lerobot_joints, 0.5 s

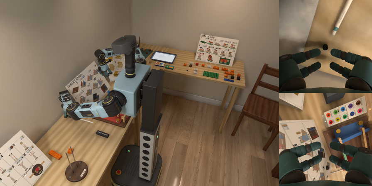R joints 88 65 -83 121 90 -105 -103, 393 -272 232, -6 -16 -98, -94 35 0, 17, tips 19 -17 109, 19 16 109, -19 16 109, -19 -16 109. L joints 66 9 -83 51 70 -77 -25, 560 75 15, 0 0 -100, -39 92 0, 20, tips 18 18 109, 19 -18 109, -19 -18 109, -19 18 109. Torso joints 713. Base. Camera -354 967 1212, 26 -73 -64, -94 -35 1
{"right_j1.pos": 88.3, "right_j2.pos": 64.7, "right_j3.pos": -82.8, "right_j4.pos": 121.3, "right_j5.pos": 89.9, "right_j6.pos": -105.0, "right_j7.pos": -103.5, "right_grip.pos": 15, "right_thumb_x.pos": 18.6, "right_thumb_y.pos": -16.7, "right_thumb_z.pos": 109.1, "right_index_x.pos": 18.6, "right_index_y.pos": 16.5, "right_index_z.pos": 109.2, "right_middle_x.pos": -18.6, "right_middle_y.pos": 16.3, "right_middle_z.pos": 109.1, "right_ring_x.pos": -18.6, "right_ring_y.pos": -16.4, "right_ring_z.pos": 109.1, "left_j1.pos": 65.9, "left_j2.pos": 9.5, "left_j3.pos": -82.9, "left_j4.pos": 50.7, "left_j5.pos": 69.6, "left_j6.pos": -77.3, "left_j7.pos": -25.1, "left_grip.pos": 18, "left_thumb_x.pos": 18.4, "left_thumb_y.pos": 18.1, "left_thumb_z.pos": 109.0, "left_index_x.pos": 18.6, "left_index_y.pos": -17.9, "left_index_z.pos": 109.2, "left_middle_x.pos": -18.6, "left_middle_y.pos": -18.2, "left_middle_z.pos": 109.2, "left_ring_x.pos": -18.6, "left_ring_y.pos": 17.7, "left_ring_z.pos": 109.1, "t1.pos": 713.5, "forward.pos": 0.0, "left.pos": 0.0, "turn_left.pos": 0.0}

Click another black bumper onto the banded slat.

{"right_j1.pos": 88.3, "right_j2.pos": 64.7, "right_j3.pos": -82.8, "right_j4.pos": 121.3, "right_j5.pos": 89.9, "right_j6.pos": -105.0, "right_j7.pos": -103.5, "right_grip.pos": 15, "right_thumb_x.pos": 18.6, "right_thumb_y.pos": -16.1, "right_thumb_z.pos": 108.9, "right_index_x.pos": 18.6, "right_index_y.pos": 16.6, "right_index_z.pos": 109.0, "right_middle_x.pos": -18.6, "right_middle_y.pos": 16.1, "right_middle_z.pos": 108.8, "right_ring_x.pos": -18.6, "right_ring_y.pos": -16.4, "right_ring_z.pos": 108.9, "left_j1.pos": 64.6, "left_j2.pos": 7.8, "left_j3.pos": -83.1, "left_j4.pos": 47.3, "left_j5.pos": 69.1, "left_j6.pos": -75.4, "left_j7.pos": -26.5, "left_grip.pos": 18, "left_thumb_x.pos": 18.4, "left_thumb_y.pos": 18.4, "left_thumb_z.pos": 109.4, "left_index_x.pos": 18.6, "left_index_y.pos": -18.2, "left_index_z.pos": 109.3, "left_middle_x.pos": -18.6, "left_middle_y.pos": -18.4, "left_middle_z.pos": 109.3, "left_ring_x.pos": -18.6, "left_ring_y.pos": 17.9, "left_ring_z.pos": 109.2, "t1.pos": 713.5, "forward.pos": 0.1, "left.pos": 0.0, "turn_left.pos": 0.0}
